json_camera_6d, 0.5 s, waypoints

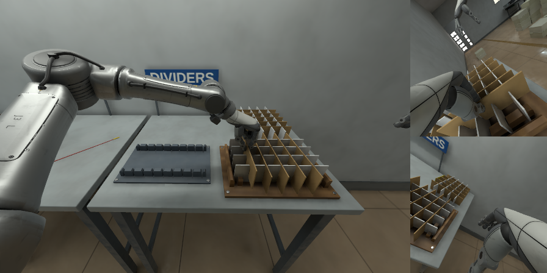R 512 -2 342, 0 84 55, 15 -54 83, 104, tips 9 -10 133, 25 112 135, 7 113 135, -11 113 131. L 149 40 543, 11 83 55, -99 9 7, 0, tips 18 -46 133, 18 -58 135, 7 -49 68, -11 -47 60. Base. Head 9 33. Camera 438, 0 -83 -55
{"right": {"position": [0.512, -0.002, 0.342], "rotation": [-0.988, -0.083, 0.127, 0.152, -0.543, 0.826], "gripper": 0.104, "thumb": [0.009, -0.010, 0.133], "index": [0.025, 0.112, 0.135], "middle": [0.007, 0.113, 0.135], "ring": [-0.011, 0.113, 0.131]}, "left": {"position": [0.149, 0.040, 0.543], "rotation": [-0.015, 0.551, -0.834, -0.993, 0.087, 0.075], "gripper": 0.000, "thumb": [0.018, -0.046, 0.133], "index": [0.018, -0.058, 0.135], "middle": [0.007, -0.049, 0.068], "ring": [-0.011, -0.047, 0.060]}, "base": [0.000, 0.000, 0.000], "head": [0.153, 0.580]}

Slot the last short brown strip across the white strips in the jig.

{"right": {"position": [0.512, -0.002, 0.342], "rotation": [-0.988, -0.083, 0.127, 0.152, -0.543, 0.826], "gripper": 0.104, "thumb": [0.009, -0.010, 0.133], "index": [0.025, 0.112, 0.135], "middle": [0.007, 0.113, 0.135], "ring": [-0.011, 0.113, 0.131]}, "left": {"position": [0.148, 0.061, 0.556], "rotation": [-0.015, 0.552, -0.834, -0.993, 0.087, 0.075], "gripper": 0.000, "thumb": [0.019, -0.067, 0.124], "index": [0.022, -0.035, 0.124], "middle": [0.007, -0.048, 0.068], "ring": [-0.011, -0.046, 0.060]}, "base": [0.000, 0.000, 0.000], "head": [0.153, 0.580]}
